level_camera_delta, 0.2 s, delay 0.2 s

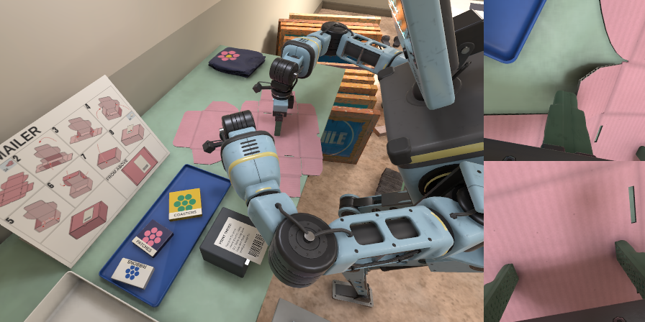R 124 626 738, 0 100 0, 11 0 99, 100. L -9 601 516, 2 96 28, 11 -28 95, 0. Base. Camera 641, -1 75 66, 100 2 0

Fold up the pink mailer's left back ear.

R500505500499499500499 L507478549484500501500 B500500500
